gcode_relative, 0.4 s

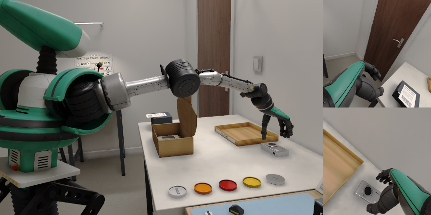R 674 -600 72, 0 -1 -100, 80 -60 0, 75, tips 15 2 124, 21 92 126, 4 92 125, -12 92 122, -27 91 109. L 660 264 209, 26 -77 -58, -95 -32 0, 26, tips 15 -26 124, 24 -68 126, 6 -67 125, -10 -40 66, -21 -39 59. Base. Camera -328 -808 407, 77 60 -21, 61 -79 -4

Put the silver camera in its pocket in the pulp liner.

T1 G91 G1 X-0.9 Y-0.3 Z-3.9 A0.0 B0.0 C0.0 S74.7
T2 G91 G1 X0.0 Y0.0 Z0.0 A0.0 B0.0 C0.0 S26.6
